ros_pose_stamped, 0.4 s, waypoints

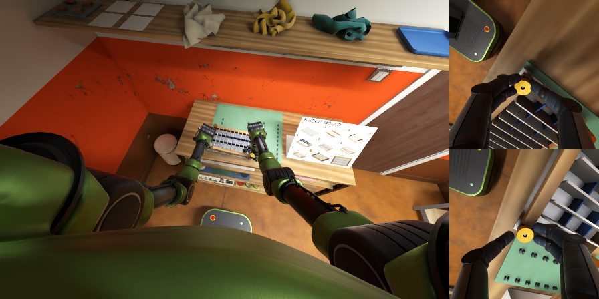R 551 -95 884, 8 4 -100, 86 50 9, 31, tips 0 -25 145, 12 23 146, -12 23 147. L 573 216 882, -8 -5 -100, 85 52 -9, 16, tips 0 18 145, 12 -13 146, -12 -17 146. Base. Camera 97 14 1789, 45 8 -89, 18 -98 0
right_pose: {position: {x: 0.5505, y: -0.0950, z: 0.8841}, orientation: {x: 0.500, y: 0.865, z: 0.035, w: 0.024}}
right_gripper: {position: 0.0310}
right_thumb: {thumb_x: 0.0000, thumb_y: -0.0247, thumb_z: 0.1453}
right_index: {index_x: 0.0115, index_y: 0.0235, index_z: 0.1461}
right_middle: {middle_x: -0.0115, middle_y: 0.0234, middle_z: 0.1468}
left_pose: {position: {x: 0.5726, y: 0.2159, z: 0.8820}, orientation: {x: -0.486, y: -0.873, z: 0.040, w: 0.024}}
left_gripper: {position: 0.0158}
left_thumb: {thumb_x: 0.0000, thumb_y: 0.0177, thumb_z: 0.1448}
left_index: {index_x: 0.0115, index_y: -0.0133, index_z: 0.1462}
left_middle: {middle_x: -0.0115, middle_y: -0.0171, middle_z: 0.1461}
base: {forward: 0.0000, left: 0.0000, turn_left: 0.000}

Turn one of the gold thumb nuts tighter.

right_pose: {position: {x: 0.5504, y: -0.0952, z: 0.8839}, orientation: {x: 0.500, y: 0.865, z: 0.036, w: 0.024}}
right_gripper: {position: 0.0314}
right_thumb: {thumb_x: 0.0000, thumb_y: -0.0249, thumb_z: 0.1453}
right_index: {index_x: 0.0115, index_y: 0.0236, index_z: 0.1460}
right_middle: {middle_x: -0.0115, middle_y: 0.0235, middle_z: 0.1468}
left_pose: {position: {x: 0.5763, y: 0.2123, z: 0.8840}, orientation: {x: -0.665, y: -0.746, z: 0.034, w: 0.026}}
left_gripper: {position: 0.0008}
left_thumb: {thumb_x: 0.0000, thumb_y: -0.0060, thumb_z: 0.1337}
left_index: {index_x: 0.0115, index_y: 0.0042, index_z: 0.1384}
left_middle: {middle_x: -0.0115, middle_y: 0.0023, middle_z: 0.1377}
base: {forward: -0.0001, left: -0.0002, turn_left: -0.001}
